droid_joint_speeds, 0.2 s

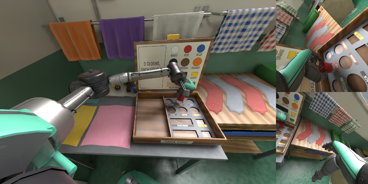R joints 50 113 -17 122 105 -69 24, 404 -377 340, 0 0 -100, 100 0 0, 96, tips 15 -12 123, 21 106 124, 4 106 125, -13 107 122, -28 104 102. L joints 83 26 -81 84 62 -54 1, 603 -9 84, 19 13 -97, -55 83 0, 21, tips 15 -22 124, 15 -71 125, 6 -45 63, -10 -43 56, -22 -42 51. Torso joints 232. Base. Head 26 35. Camera 139 38 489, 65 36 -68, 43 -90 -6

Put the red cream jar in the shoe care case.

[0.00, 0.00, 0.00, 0.00, 0.00, 0.00, 0.00, 0.00, 0.000, 0.000, 0.000, 0.000, 0.000, 0.000, 0.000, 0.000, 0.000, 0.000, 0.000, 0.000, 0.000, 0.000, 0.000, -0.03, -0.03, -0.01, -0.06, -0.01, 0.04, -0.03, 0.94, 0.000, 0.000, 0.000, 0.000, 0.000, 0.000, 0.000, 0.000, 0.000, 0.000, 0.000, 0.000, 0.000, 0.000, 0.000, 0.000, 0.000, 0.000, 0.00, 0.00, 0.00]
